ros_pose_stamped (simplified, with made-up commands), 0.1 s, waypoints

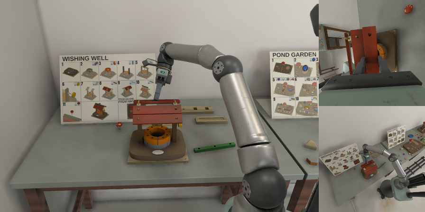R 528 -283 1112, -4 61 -79, 39 -72 -57, 38. Camera 71 585 1611, 40 -78 -48, -89 -45 -1
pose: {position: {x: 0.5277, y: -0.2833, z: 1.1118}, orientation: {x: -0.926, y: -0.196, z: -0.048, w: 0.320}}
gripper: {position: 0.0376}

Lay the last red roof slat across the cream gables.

pose: {position: {x: 0.5266, y: -0.2813, z: 1.1106}, orientation: {x: -0.926, y: -0.196, z: -0.048, w: 0.319}}
gripper: {position: 0.0256}
